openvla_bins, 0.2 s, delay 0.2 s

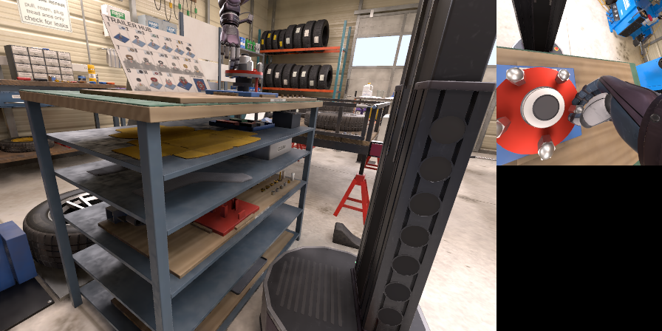R -55 -357 820, -13 77 63, 19 64 -75, 16, tips 13 25 105, 20 52 105, 5 55 106, -8 34 55, -18 32 50. Base. Camera 891, 5 -95 -30

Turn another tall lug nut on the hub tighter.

128 128 128 127 153 136 0 127 125 131 128 128 129 128 128 128 128 128 128 128 128 127 128 128 128
